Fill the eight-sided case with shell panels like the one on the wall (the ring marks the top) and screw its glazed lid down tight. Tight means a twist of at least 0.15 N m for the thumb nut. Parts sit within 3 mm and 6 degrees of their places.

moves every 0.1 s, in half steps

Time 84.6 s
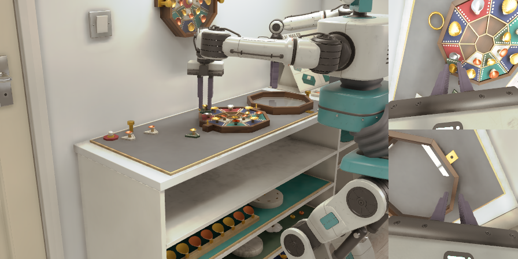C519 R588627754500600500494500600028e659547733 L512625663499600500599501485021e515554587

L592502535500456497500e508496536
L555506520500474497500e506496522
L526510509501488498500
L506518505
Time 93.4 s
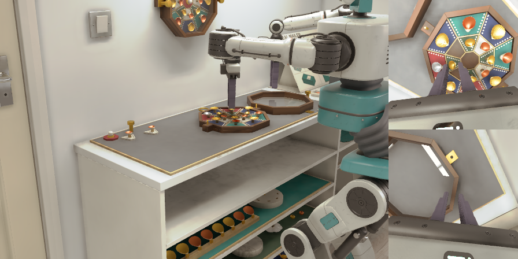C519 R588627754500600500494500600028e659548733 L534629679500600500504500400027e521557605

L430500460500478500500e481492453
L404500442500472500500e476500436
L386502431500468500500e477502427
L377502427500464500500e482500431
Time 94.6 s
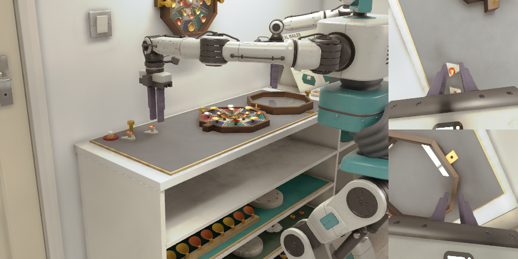C519 R588627754500600500494500600028e659548733 L465629638501600500568499427032e514558582

L474508488500492503500
L490512497
hold
L500502500
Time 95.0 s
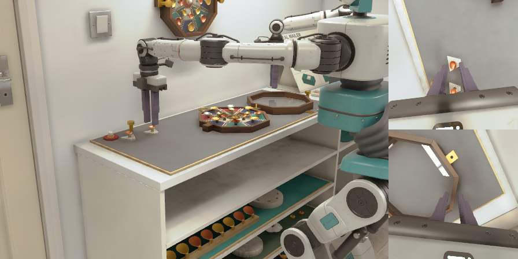C519 R588627754500600500494500600028e659548733 L460631636500600500572500431032e514559583

L500500500
hold
L500502500
L503516500
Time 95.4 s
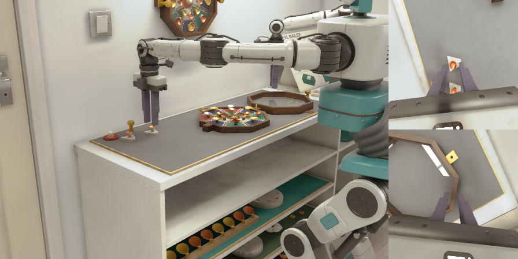C519 R588627754500600500494500600028e659548733 L460631636500600500572500431032e514559583

L503528500
L500528500
L500520500500500500483
L500510500
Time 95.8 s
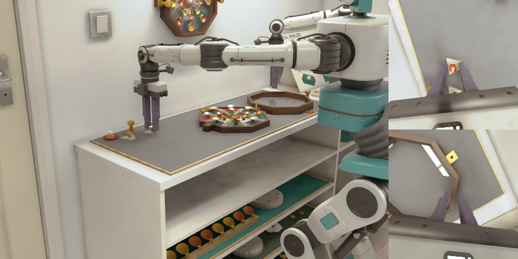C519 R588627754500600500494500600028e659548733 L461637636500600500572500430032e514562583

hold
hold
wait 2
L500498500
L502484501
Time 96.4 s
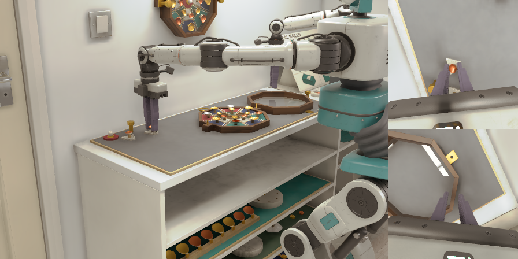C519 R588627754500600500494500600028e659548733 L461637636500600500572500430021e514562583

L505468504
L520454513
L541450526500502500500
L573460546e498476489
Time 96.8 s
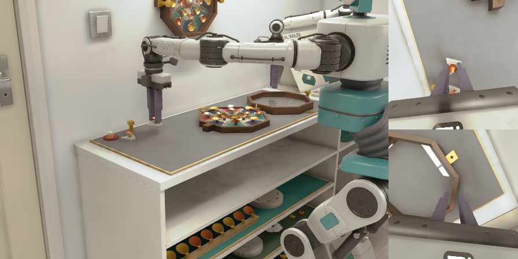C519 R588627754500600500494500600028e659548733 L465628639499600500571501430021e514558581

L600478561500502497500e501482496
L616492573500504497500e502488514
L624498579500504497500e505496524
L626500578500504500500e505496539
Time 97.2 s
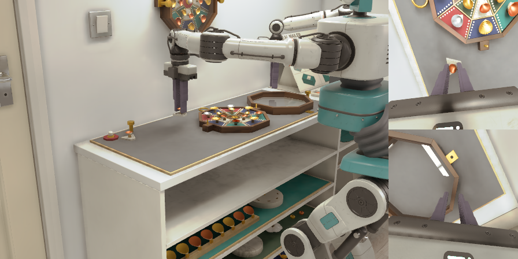C519 R588627754500600500494500600028e659547733 L490625654500600500570500428021e514555583

L626500578500504500500e510494550
L625500577500504497500e514496561
L616500573500504497500e518500566
L594500559e518500556
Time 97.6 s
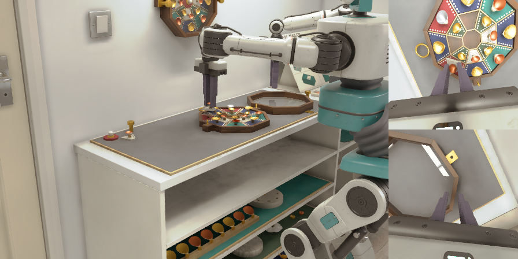C519 R588627754500600500494500600028e659547733 L517625671500600499568500426021e517554596

L569502542e516498542
L539506525
L516508512
L503516502
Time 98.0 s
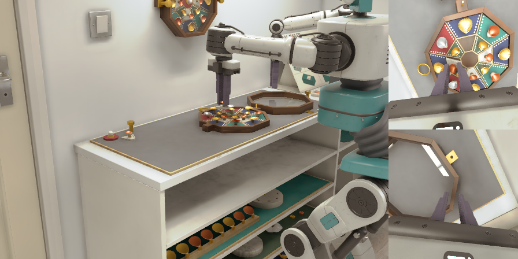C519 R588627754500600500494500600028e659547733 L527626677500600500567500426021e520554603

L500522500
L500516500
L500504500500502500500
hold
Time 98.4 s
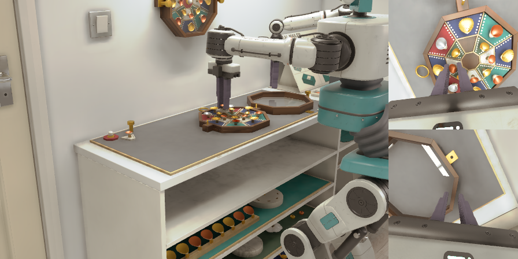C519 R588627754500600500494500600028e659547733 L527629677500600500567500426021e520556603

hold
L497502498500492500500
L495506496500486500500
L497510498500490500500
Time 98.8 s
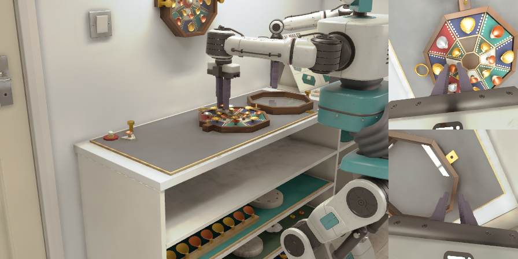C519 R588627754500600500494500600028e659547733 L527629677500600500570500428021e520556602

L498514499
L498516499
L500516500
L500514500
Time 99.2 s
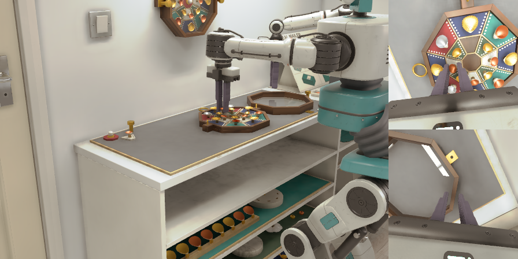C519 R588627754500600500494500600028e659547733 L526632677500600500572500430021e519558602

L500510500500500500510
L500506500500500500506
hold
hold
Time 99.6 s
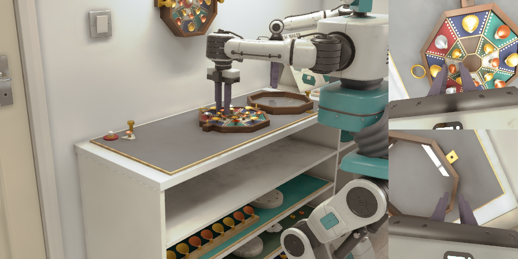C519 R588627754500600500494500600028e659547733 L526634677500600500572500430027e519559602

L500496500
L500484500
L498470499
L491462496499502502500
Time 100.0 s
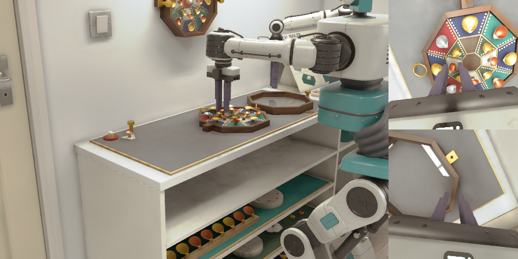C519 R588627754500600500494500600028e659547733 L526631676500600500572500430027e519557602

L480464490499506502500
L454476475496514505500e494484485
L423492459491522508500e493486477
L397500444490530513500e489488464
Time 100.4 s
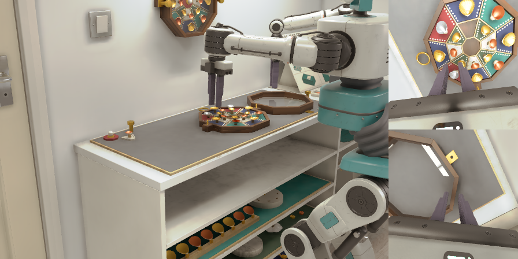C519 R588627754500600500494500600028e659547733 L519626672497600498566500425027e518554598

L378502435489536514500
L371500432491538516500
L369500431491538518500
L369500431493538520500e490496447
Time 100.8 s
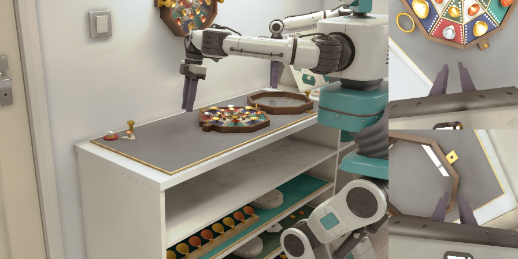C519 R588627754500600500494500600028e659548733 L488626656483598492540500408027e515554588

L369500431493538520500e493494447
L369498431495538519500e493502447
L371500432497538520500e495504444
L371500432497540520500
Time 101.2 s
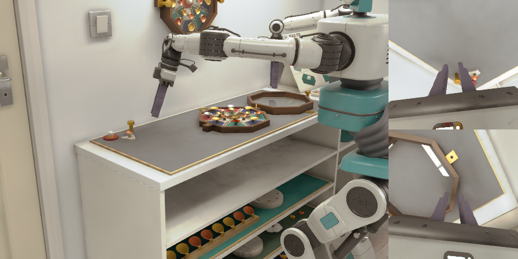C519 R588627754500600500494500600028e659547733 L459626641467594496512500401027e514554576

L370498434500540520500
L376500436503536520500
L386500441501534518500
L414502457502526514500
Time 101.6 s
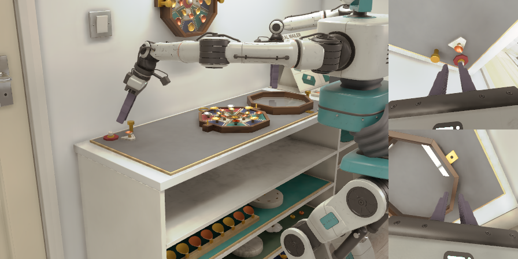C519 R588627754500600500494500600028e659547733 L435626628456590506487500401027e514557567

L443508472503518510500
L470516487502510507500
L490522497
L498514503
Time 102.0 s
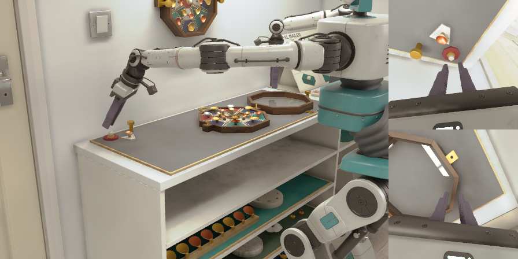C519 R588627754500600500494500600028e659547733 L424628622452587512476500403027e514561566

hold
L502500501
hold
hold
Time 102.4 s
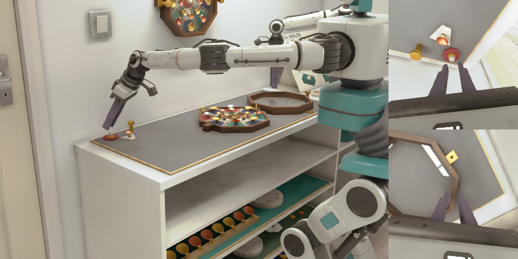C519 R588627754500600500494500600028e659547733 L424630622452587512476500403027e514561566

L502508501500496500500
L502518501500494500500
L502524501500496500500e500500507
L500522500
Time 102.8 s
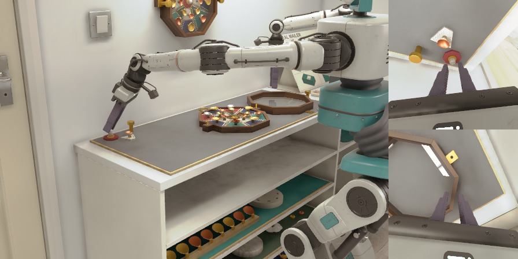C519 R588627754500600500494500600028e659547733 L424632622451587511479500402027e514561568

L500516500
L500512500500500500482
hold
hold
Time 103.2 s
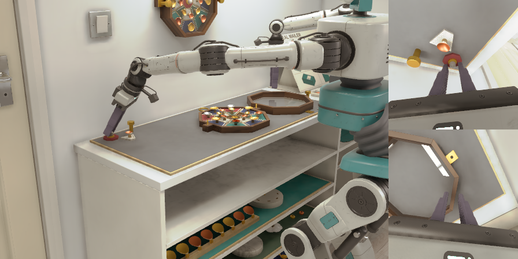C519 R588627754500600500494500600028e659547733 L424635622451587511479500402027e514562568

hold
hold
hold
L500498500
L500486500
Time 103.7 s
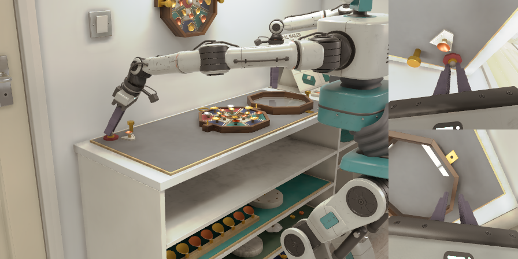C519 R588627754500600500494500600028e659547733 L424635622451587511479500402015e514562568

L503468500
L509454502500498500500
L520448507500496500500
L548462519500490500500
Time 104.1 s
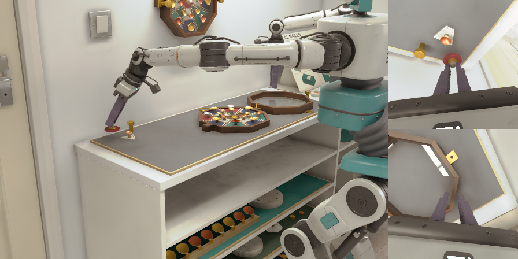C519 R588627754500600500494500600028e659547733 L426626623451586510480500402015e514558565

L579480532498484499500
L607492544498480499500
L627498551500476500500e501480506
L636500553500472500500
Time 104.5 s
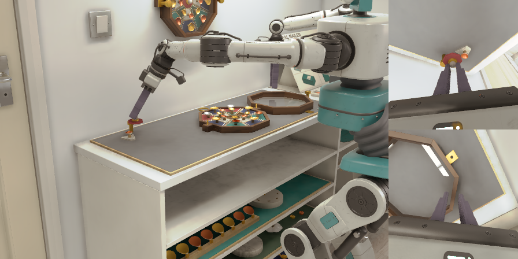C519 R588627754500600500494500600028e659547733 L445623631450586504492500400015e514554563

L637502554500472497500
L636502556500474497500
L637502554500472497500
L637502554500472497500e505490589
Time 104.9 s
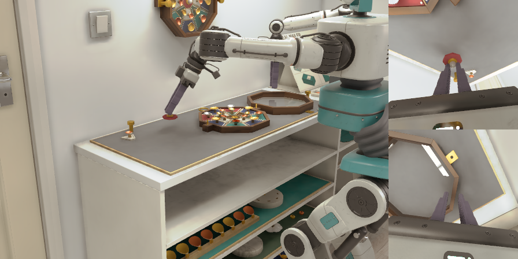C519 R588627754500600500494500600028e659547733 L475623642450586494513501401015e514553575

L639502555500474497500e512490600
L639502555498474499500
L637502554498472499500
L633502553500472497500e541488611
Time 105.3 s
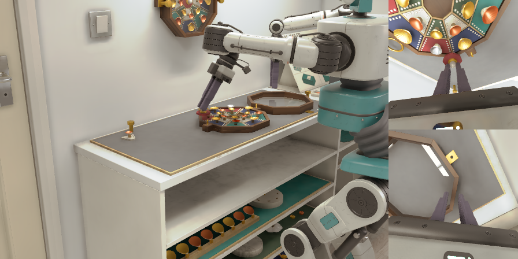C519 R588627754500600500494500600028e659547733 L505623654452586484533500406015e518552598

L627502551501474498500e553468608
L604498541500480500500e552472587
L578500529501486498500e541480559
L545506517501490498500e527482533
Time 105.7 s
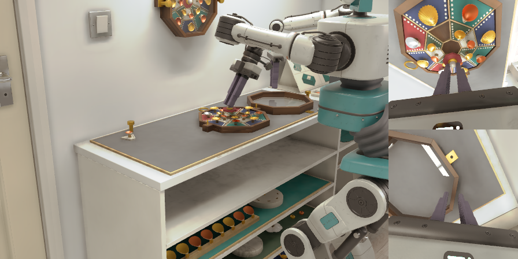C519 R588627754500600500494500600028e659547733 L532623665456586475550500413015e529547617

L518510509e515488516
L505518504
L500520500
L498514499
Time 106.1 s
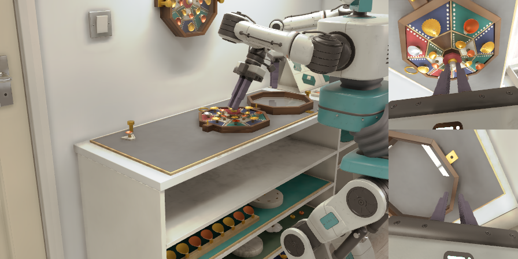C519 R588627754500600500494500600028e659547733 L535627666457586474552500414015e531546620

hold
hold
hold
L500508500500498500500
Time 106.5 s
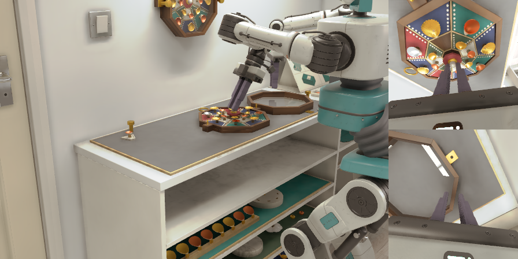C519 R588627754500600500494500600028e659547733 L534627666457587474552500414015e531547620

L497516500
L497518500500498500500
L500516500
L500514500
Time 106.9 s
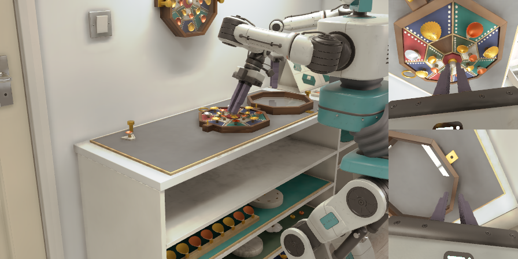C519 R588627754500600500494500600028e659547733 L534631666457587474553500415015e531549620

L500510500500500500510
L500506500500500500506
hold
hold
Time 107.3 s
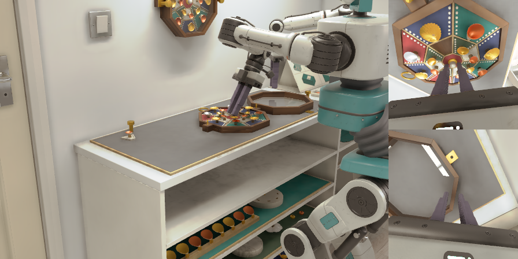C519 R588627754500600500494500600028e659547733 L534632666457587474553500415021e531550620

L500498500
L500486500
L500472500
L498468499
